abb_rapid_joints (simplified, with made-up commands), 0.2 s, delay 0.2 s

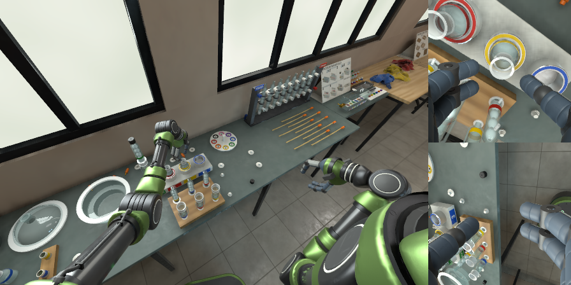R joints 59 4 134 68 -105 136, 391 -433 1109, 37 17 -91, -83 -38 -41, 41, tips 0 -29 145, 12 28 147, -12 28 147. L joints -13 41 57 17 -68 149, 721 47 950, -7 6 -100, 74 -67 -10, 40, tips 0 29 145, 12 -28 147, -12 -28 147. Torso joints 687. Base. Camera 112 -16 1691, 66 -12 -74, -18 -98 0
T_ROB_R: MoveAbsJ [59.0,3.9,133.8,67.7,-104.5,136.2], v10, fine, tool0;
T_ROB_R: g_MoveTo 40.5;
T_ROB_R: Set_thumb [0.0,-29.3,145.2];
T_ROB_R: Set_index [11.5,28.4,147.0];
T_ROB_R: Set_middle [-11.5,28.2,146.8];
T_ROB_L: MoveAbsJ [-13.0,41.0,56.9,17.5,-67.8,148.8], v10, fine, tool0;
T_ROB_L: g_MoveTo 40.3;
T_ROB_L: Set_thumb [0.0,29.3,145.2];
T_ROB_L: Set_index [11.5,-28.1,146.7];
T_ROB_L: Set_middle [-11.5,-28.2,146.7];
Set_torso [686.6];
Set_base [0.0,0.0,0.0];

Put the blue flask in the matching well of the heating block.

T_ROB_R: MoveAbsJ [59.0,3.9,133.9,67.7,-104.5,136.2], v10, fine, tool0;
T_ROB_R: g_MoveTo 40.8;
T_ROB_R: Set_thumb [0.0,-30.0,145.1];
T_ROB_R: Set_index [11.5,28.5,146.9];
T_ROB_R: Set_middle [-11.5,28.3,146.7];
T_ROB_L: MoveAbsJ [-6.5,52.9,47.7,17.8,-83.9,131.0], v300, fine, tool0;
T_ROB_L: g_MoveTo 40.0;
T_ROB_L: Set_thumb [0.0,29.5,145.1];
T_ROB_L: Set_index [11.5,-28.2,146.6];
T_ROB_L: Set_middle [-11.5,-28.2,146.6];
